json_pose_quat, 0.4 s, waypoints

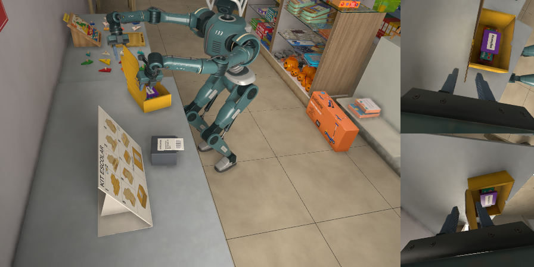R 628 -141 191, 6 47 -88, -100 2 -6, 40. L 629 197 188, 5 -47 -88, -100 1 -6, 40. Base. Camera 1089 1357 972, -43 -62 -65, -85 52 7
{"right": {"position": [0.628, -0.141, 0.191], "rotation": [0.191, -0.685, 0.687, 0.149], "gripper": 0.040}, "left": {"position": [0.629, 0.197, 0.188], "rotation": [0.152, 0.675, -0.695, 0.194], "gripper": 0.040}, "base": [0.000, 0.000, 0.000]}

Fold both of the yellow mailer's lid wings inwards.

{"right": {"position": [0.621, -0.141, 0.191], "gripper": 0.000}, "left": {"position": [0.622, 0.198, 0.190], "gripper": 0.000}}
